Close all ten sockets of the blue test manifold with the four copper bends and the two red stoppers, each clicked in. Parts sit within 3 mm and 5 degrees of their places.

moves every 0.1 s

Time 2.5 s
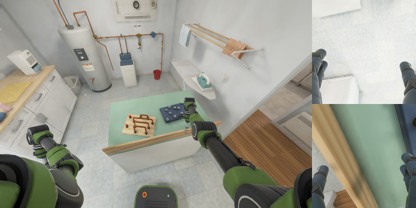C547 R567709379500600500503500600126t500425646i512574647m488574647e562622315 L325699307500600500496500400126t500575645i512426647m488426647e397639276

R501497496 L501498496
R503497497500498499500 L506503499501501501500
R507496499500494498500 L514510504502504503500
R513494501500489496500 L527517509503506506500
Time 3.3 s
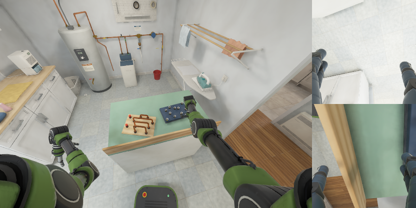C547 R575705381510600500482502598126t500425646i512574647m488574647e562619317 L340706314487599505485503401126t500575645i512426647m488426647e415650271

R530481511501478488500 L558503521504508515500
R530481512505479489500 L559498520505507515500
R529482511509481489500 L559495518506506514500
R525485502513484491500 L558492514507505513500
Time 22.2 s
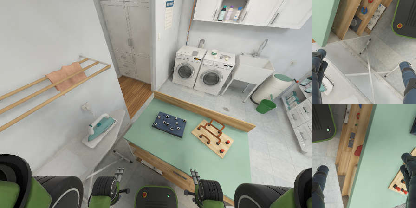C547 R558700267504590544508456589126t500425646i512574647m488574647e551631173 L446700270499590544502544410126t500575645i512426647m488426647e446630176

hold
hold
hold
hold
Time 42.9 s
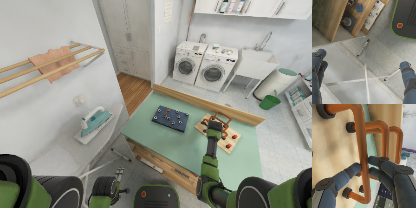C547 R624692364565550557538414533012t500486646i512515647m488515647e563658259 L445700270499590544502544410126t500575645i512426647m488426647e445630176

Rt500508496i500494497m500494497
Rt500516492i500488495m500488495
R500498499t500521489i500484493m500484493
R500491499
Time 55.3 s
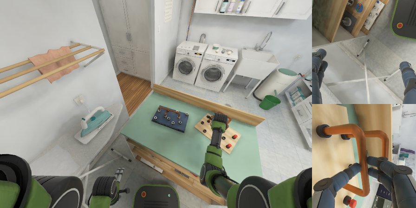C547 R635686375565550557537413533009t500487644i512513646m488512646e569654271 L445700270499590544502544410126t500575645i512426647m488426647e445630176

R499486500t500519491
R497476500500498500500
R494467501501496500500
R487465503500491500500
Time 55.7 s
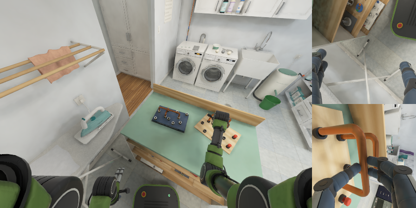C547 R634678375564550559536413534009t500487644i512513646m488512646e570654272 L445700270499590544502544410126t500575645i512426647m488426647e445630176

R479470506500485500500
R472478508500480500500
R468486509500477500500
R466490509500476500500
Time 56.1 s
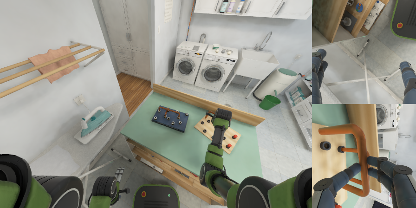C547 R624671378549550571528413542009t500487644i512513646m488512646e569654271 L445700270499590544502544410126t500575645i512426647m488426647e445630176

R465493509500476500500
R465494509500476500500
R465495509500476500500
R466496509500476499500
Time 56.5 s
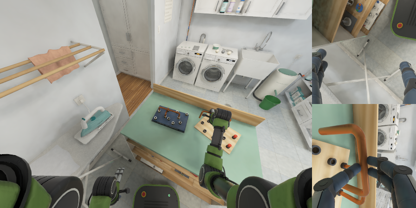C547 R612670382528550582515414548009t500487644i512513646m488512646e568655270 L445700270499590544502544410126t500575645i512426647m488426647e445630176

R465497508500476500500
R465497508500476500500
R465497508500476500500
R465497508500476500500
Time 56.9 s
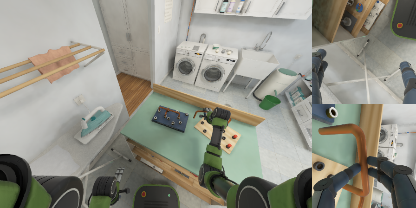C547 R602669385508551586503414550009t500487644i512513646m488512646e568655270 L445700270499590544502544410126t500575645i512426647m488426647e445630176

R465498508500476500500
R466498507500476500500
R466498507501476500500
R466498507501476500500
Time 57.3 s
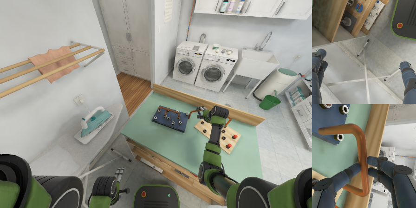C547 R590669388484550585489414549009t500487644i512513646m488512646e568654273 L445700270499590544502544410126t500575645i512426647m488426647e445630176

R465498507500476500500
R465498506500476500500
R465499506500476500500
R465499506501476500500
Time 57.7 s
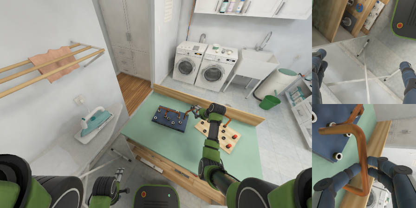C547 R576669390459550576475414543009t500487644i512513646m488512646e568652277 L445700270499590544502544410126t500575645i512426647m488426647e445630176

R465499505500476500500
R465500505500476500500
R465501504500476500500
R465502504500476501500
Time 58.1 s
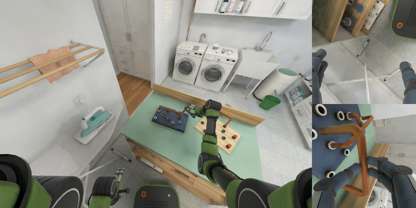C547 R566669392442550564465414536009t500487644i512513646m488512646e568649283 L445700270499590544502544410126t500575645i512426647m488426647e445630176

R464503503500476501500
R465503503500477500500
R466504502500478500500
R471503501500481500500
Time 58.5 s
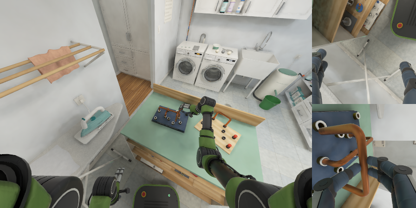C547 R552671393425550544457413525009t500487644i512513646m488512646e567646289 L445700270499590544502544410126t500575645i512426647m488426647e445630176

R477502500500485500500
R484501500500490500500
hold
hold
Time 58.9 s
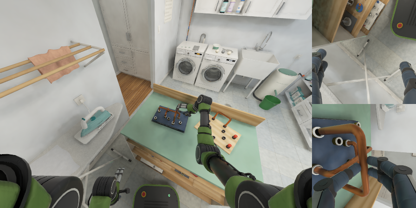C547 R547671393421550535454413520009t500487644i512513646m488512646e567643293 L446700270499590544502544410126t500575645i512426647m488426647e445630176

hold
hold
R499505499501500501500
R499510500
R499515500
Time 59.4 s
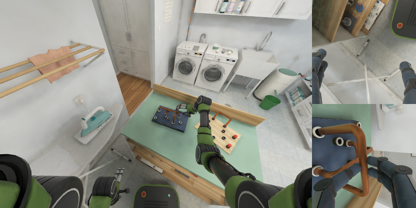C547 R547673393420549535455413519009t500487644i512513646m488512646e567644293 L446700270499590544502544410126t500575645i512426647m488426647e445630176

R500516500501500501500
R500517500
R500517499
R500516499500500500500
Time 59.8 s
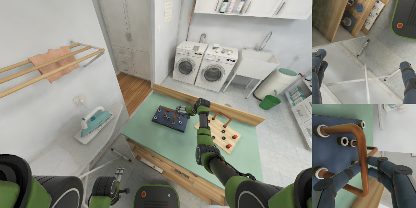C547 R547679393420548535456412518009t500487644i512513646m488512646e567644292 L445700270499590544502544410126t500575645i512426647m488426647e445630176

R500516499
R500514499
R500515498t500517492i500483493m500482492
Rt500515493i500480492m500479491
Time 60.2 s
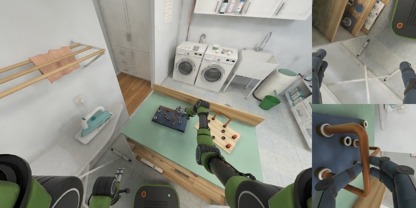C547 R547682394419547536456412517009t500490643i512516647m488516647e567644294 L446700271499590544502544410126t500575645i512426647m488426647e445630177

Rt500516492i500481493m500481492
R499506499
R499501499
R498495500
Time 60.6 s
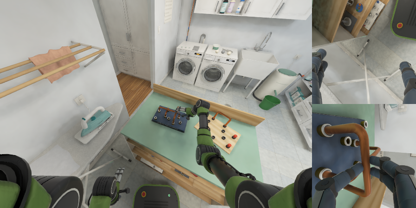C547 R547682394419547536456412518009t500490643i512516647m488516647e567644293 L446700271499590544502544410126t500575645i512426647m488426647e445630177

R497491500
R497491500
Ri500484494m500484494
hold
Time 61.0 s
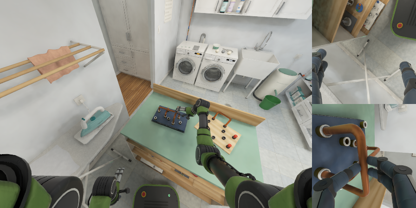C547 R547681393420548535455413519009t500486644i512512646m488512646e566644292 L445700270499590544502544410126t500575645i512426647m488426647e445630176

Ri500487495m500487495
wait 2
R499497499t500510496i500494498m500494498
R500499499t500499500i500499500m500499500
R502498498t500499500i500501500m500501500
R506496496t500498500i500503500m500503500
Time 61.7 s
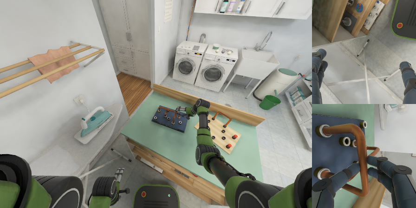C547 R547680393420548535455412518012t500484645i512513647m488513647e566644292 L445700270499590544502544410126t500575645i512426647m488426647e445630176

R514492493t500497500i500504500m500504500
R524488490500502500500t500494500i500507500m500508500
R534487489499508500500t500495500i500506500
R541487488499515500500i500505500
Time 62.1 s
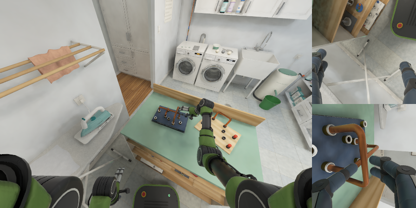C547 R554677391421548537456412520023t500479645i512519647m488519647e569645290 L446700270499590544502544410126t500575645i512426647m488426647e445630176

R543490489499521500500t500499501
R542493490500523500500t500499501
R540495491500524500500
R538496493500524500500
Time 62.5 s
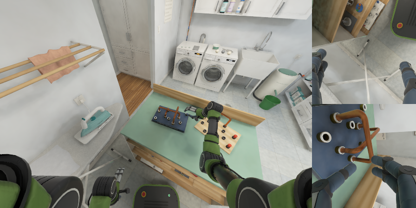C547 R568675388432549555462413531027t500478646i512521647m488521647e571649283 L445700270499590544502544410126t500575645i512426647m488426647e445630176

R538496493500524500500
R537497493499524500500
R537497493499525500500
R536497493500525500500
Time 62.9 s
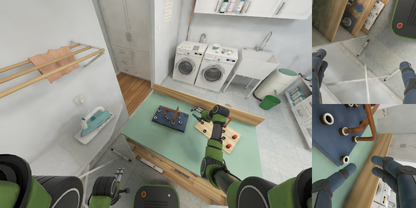C547 R581674387450549571472413541027t500477646i512521647m488521647e571651277 L445700270499590544502544410126t500575645i512426647m488426647e445630176

R536497493500525500500
R535497493500524500500
R535497494500524500500
R535497494500524500500
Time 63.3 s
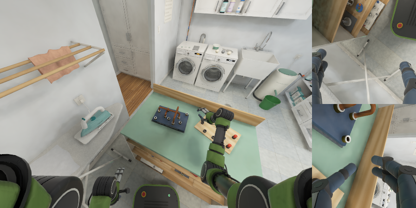C547 R594673385472549582485413547027t500477646i512521647m488521647e571653273 L445700270499590544502544410126t500575645i512426647m488426647e445630176

R535497493500525500500
R535497493500525500500
R535497493500525500500
R535497493500524500500
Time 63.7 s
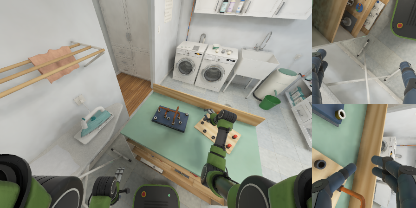C547 R605673384493550587497413549027t500477646i512521647m488521647e571654270 L445700270499590544502544410126t500575645i512426647m488426647e445630176

R535497493499524500500
R535497494499524500500
R535497494500525499500
R535497494500525499500
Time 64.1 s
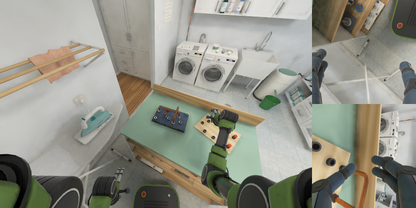C547 R619672381520550584512414549027t500477646i512521647m488521647e571654270 L445700270499590544502544410126t500575645i512426647m488426647e445630176

R534497493500525499500
R535496493500524500500
R535497493500524500500
R535497493500524500500
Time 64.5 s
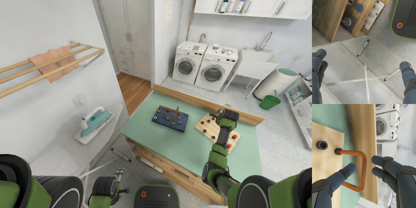C547 R630671379540550577524414544027t500477646i512521647m488521647e573653272 L445700270499590544502544410126t500575645i512426647m488426647e445630176

R533497493500524500500
R530497494500522499500
R524497495500518499500
R518498496500513500500
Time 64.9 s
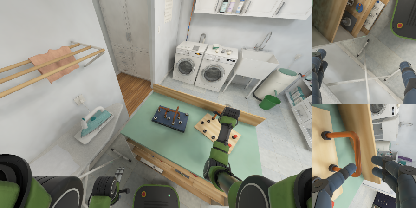C547 R642671377560550562535413536027t500477646i512521647m488521647e575651276 L445700270499590544502544410126t500575645i512426647m488426647e445630176

R510497497500508500500
hold
hold
R500499499
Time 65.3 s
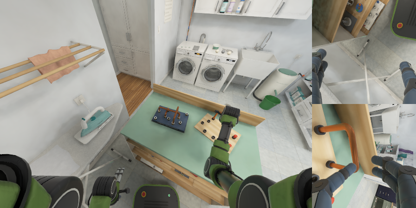C547 R645670376564550558538414533027t500477646i512521647m488521647e576650277 L445700270499590544502544410126t500575645i512426647m488426647e445630176

hold
hold
R501507500
R503516502
R507523505501501499500
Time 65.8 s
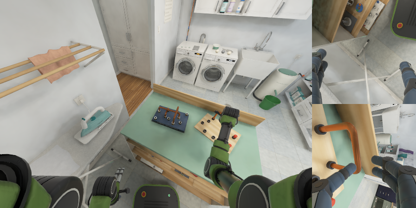C547 R646673377565550558537413533027t500477646i512521647m488521647e576650277 L445700270499590544502544410126t500575645i512426647m488426647e445630176

R510523508
R511519509
R510513508
R506507505
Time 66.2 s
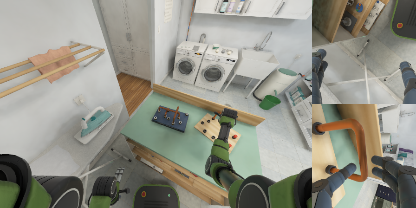C547 R649680380565549557537413532027t500477646i512521647m488521647e577649279 L445700270499590544502544410126t500575645i512426647m488426647e445630176

hold
hold
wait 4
R499498500
hold
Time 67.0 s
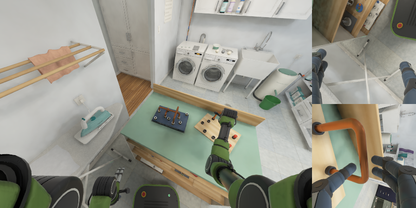C547 R650680380565549558537413532027t500477646i512521647m488521647e577649280 L445700270499590544502544410126t500575645i512426647m488426647e445630176

hold
hold
Rt500505500i500495500m500496500
R500499499t500506500m500495500
Rt500506500i500495500m500495500
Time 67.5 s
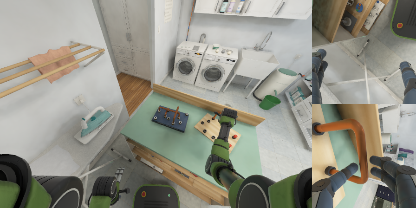C547 R650680381565549558537413532019t500482646i512518647m488518647e578649280 L445700270499590544502544410126t500575645i512426647m488426647e445630176

Rt500506500i500494500m500495500
Rt500506500i500495500m500495500
Rt500506500i500494500m500495500
Rt500502499i500498499m500499499
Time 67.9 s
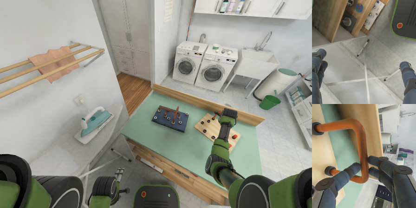C547 R650680381565549558537413532012t500486647i512514648m488515647e578649280 L445700270499590544502544410126t500575645i512426647m488426647e445630176

Rt500509496i500493497m500494497
Rt500516492i500487494m500488495
Rt500522488i500483492m500484493
R499497499t500521489
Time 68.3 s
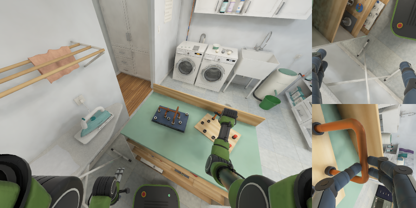C547 R650680381565549558537413532009t500487645i512513647m488514646e578649280 L445700270499590544502544410126t500575645i512426647m488426647e445630176

R499490499i500483493
R498480499
R495468500500499500500
R488459502499498501500
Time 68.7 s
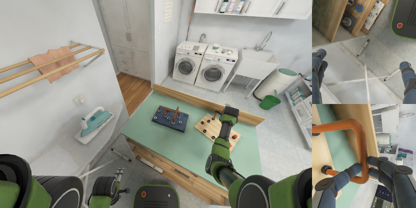C547 R649674381565549558537413533009t500488645i512513646m488514646e578649280 L445700270499590544502544410126t500575645i512426647m488426647e445630176

R474455506499495501500
R460455510498493502500
R448460512498492502500
R441464514499491502500
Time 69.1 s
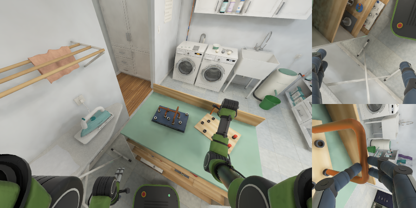C547 R636660384559552562536414537009t500488645i512513647m488514646e576647283 L445700270499590544502544410126t500575645i512426647m488426647e445630176

R438469514500491501500
R436473513501491501500
R434477511501491500500
R433480510502491500500
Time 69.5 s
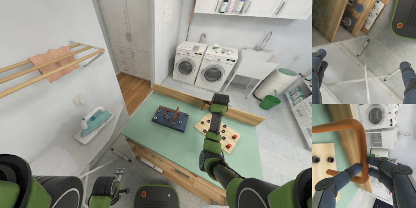C547 R615651389552552568533414540009t500488645i512513647m488514646e570648285 L445700270499590544502544410126t500575645i512426647m488426647e445630176

R432482508502491500500
R432483506502492501500
R431484504503492501500
R431486502503492501500
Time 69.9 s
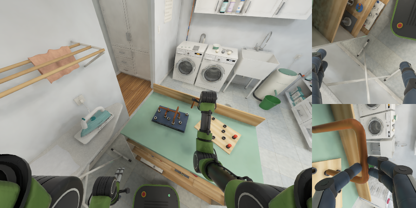C547 R592646392546550573529414541009t500488645i512513647m488514646e563648286 L445700270499590544502544410126t500575645i512426647m488426647e445630176

R431488499503492501500t500519491m500484494
R431491496503493501500
R431497491502493501500
R433505487501493501500
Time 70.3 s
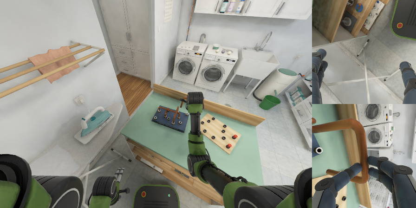C547 R569644390539548578527413541009t500488645i512513647m488514646e555650284 L446700270499590544502544410126t500575645i512426647m488426647e445630176

R439519484500494500500
R446532482499494499500
R456544482498495498500
R466548483498496497500
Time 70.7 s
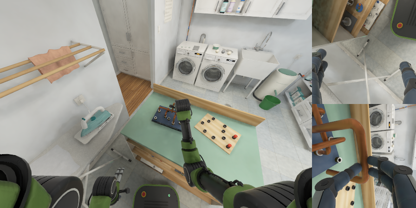C547 R553652386535549580523413543009t500488645i512513647m488514646e550653276 L446700270499590544502544410126t500575645i512426647m488426647e445630176

R477543486498497498500
R485533490499498498500
R492520494
hold
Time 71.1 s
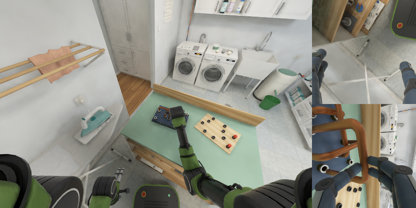C547 R546665382535549580520413545009t500488645i512513647m488514646e549656269 L446700270499590544502544410126t500575645i512426647m488426647e445630176

hold
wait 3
R500499499
R500501499501500500500i500482492m500483492
R500505499502501499500
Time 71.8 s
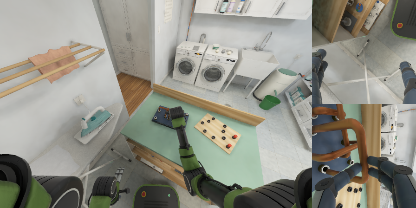C547 R546666382535549580520413545009t500488645i512513646m488513646e549656268 L446700270499590544502544410126t500575645i512426647m488426647e445630176

R500510498504501499500
R500512498504501499500
R500513498
R500513499502500500500
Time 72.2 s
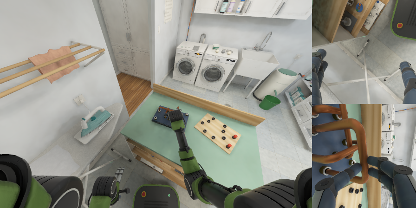C547 R546670382536546581519411541009t500488645i512513646m488513646e550657265 L446700270499590544502544410126t500575645i512426647m488426647e445630176

R500513499
R501514499
R501514499
R501515499
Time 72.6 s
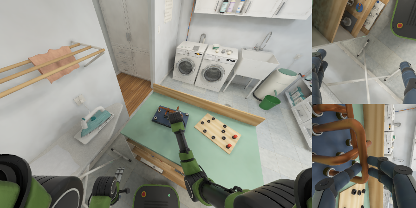C547 R546675382536545582519411541009t500488645i512513646m488513646e550657264 L446700270499590544502544410126t500575645i512426647m488426647e445630176

R500514499
R500515498
R500515499t500517492
Rt500514493i500478491m500479491
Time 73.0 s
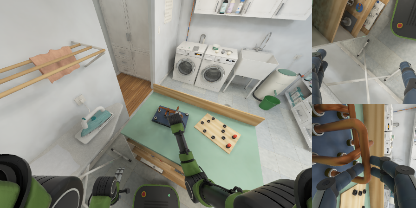C547 R546676383536543583519410539009t500492644i512517647m488517647e551657264 L446700271499590544502544410126t500575645i512426647m488426647e445630177

R501510500t500516491i500480492m500480493
R501504500
R501498501
R502493502
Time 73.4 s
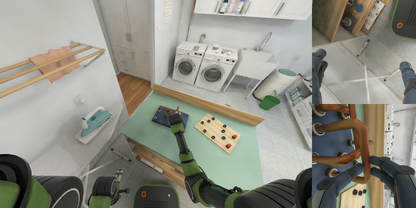C547 R546676382536544582519410540008t500491643i512517647m488517647e551657263 L446700271499590544502544410126t500575645i512426647m488426647e445630177

R502492503
R501493502t500517491i500482493m500483493
R501494502
Ri500486495m500486495
